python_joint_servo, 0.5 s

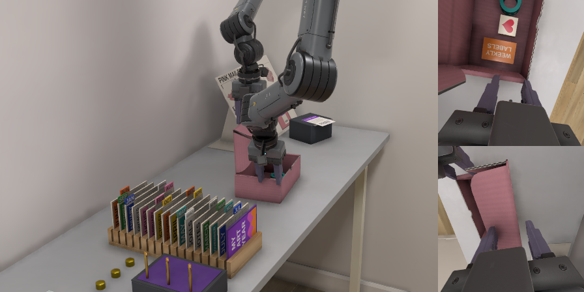R joints 63 16 -112 98 -64 -29 83, 306 -50 987, 0 0 -100, 100 -6 0, 54. L joints -2 30 -52 91 -37 -43 -4, 210 81 863, -2 -30 -95, -100 7 0, 42. Torso joints 785. Base. Camera -181 1647 1552, 31 -89 -34, -95 -32 -3
right.servo_j([1.103, 0.287, -1.946, 1.708, -1.116, -0.508, 1.447])
right.gripper.move(0.054)
left.servo_j([-0.039, 0.517, -0.912, 1.584, -0.644, -0.754, -0.078])
left.gripper.move(0.042)
torso.move(0.785)
base.move(0.000, 0.000, 0.000)

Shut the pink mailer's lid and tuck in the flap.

right.servo_j([1.039, 0.279, -1.980, 1.740, -1.090, -0.596, 1.481])
left.servo_j([-0.042, 0.536, -0.873, 1.485, -0.660, -0.482, -0.136])
torso.move(0.784)
